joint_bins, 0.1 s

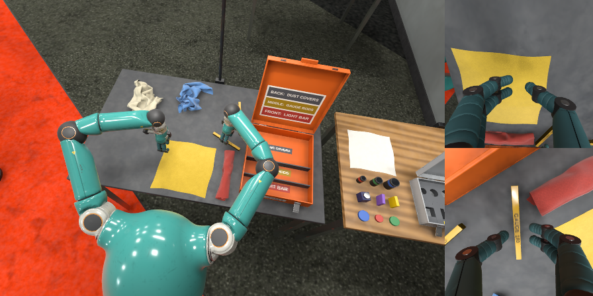R joints 122 58 -76 73 98 -95 -111, 625 -189 65, -1 0 -100, -90 44 1, 33, tips 0 -25 145, 12 25 146, -12 25 146. L joints 150 62 -101 103 -62 81 66, 492 105 118, 0 -1 -100, 100 0 0, 20, tips 0 19 146, 12 -18 146, -12 -18 147. Torso joints 318. Base. Camera 5 -207 1124, 46 3 -89, 16 -99 5

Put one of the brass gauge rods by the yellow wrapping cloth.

126 126 128 125 126 130 128 72 128 128 128 128 128 128 128 128 128 128 128 128 128 128 128 128 40 128 128 128 128 128 128 128 128 128 128 128 128 128
